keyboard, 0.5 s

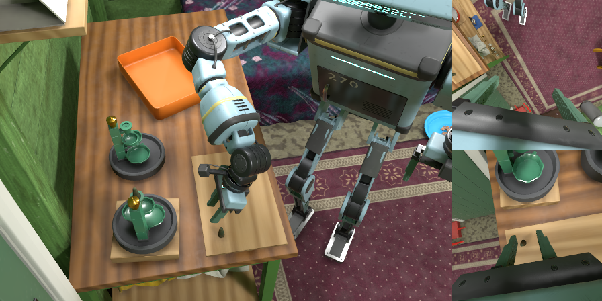R -30 977 601, -42 90 -8, -20 -1 98, 40. L 438 755 522, 0 100 0, 85 0 -52, 110. Base. Camera 1880, 0 77 63, 100 0 0

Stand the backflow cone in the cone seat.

R> d14 f10 s12 q5 j1
